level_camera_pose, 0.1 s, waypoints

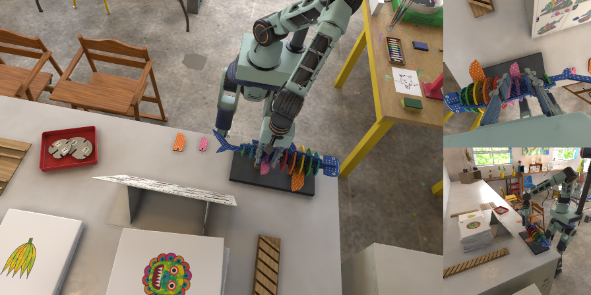R 233 920 564, -1 100 -2, -98 -1 18, 40. Base. Camera 1100, 7 83 55, 100 -9 0
R558730391499600498402499518040 B500500500

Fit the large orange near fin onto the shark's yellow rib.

R545717398500600498401500517041
